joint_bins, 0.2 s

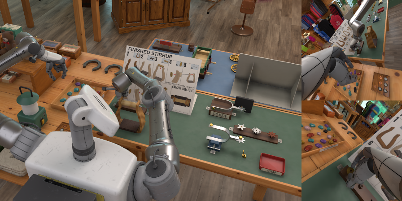R joints 97 2 -105 34 -84 42 -141, 749 201 38, 0 0 -100, 94 33 0, 10, tips 17 32 122, 18 69 124, 7 47 71, -11 44 63. L joints 37 91 -17 109 109 -70 -14, 569 441 252, 0 0 -100, -71 71 0, 13, tips 15 -30 134, 16 -72 135, 7 -47 80, -11 -44 71. Torso joints 723. Base. Camera -523 -393 1183, 74 24 -63, 34 -94 3

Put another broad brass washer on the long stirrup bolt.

132 131 129 131 129 131 128 0 128 128 128 128 128 128 128 129 128 128 128 128 128 128 128 128 128 128 128 33 128 128 128 128 128 128 128 128 128 128 128 128 128 128 128 128
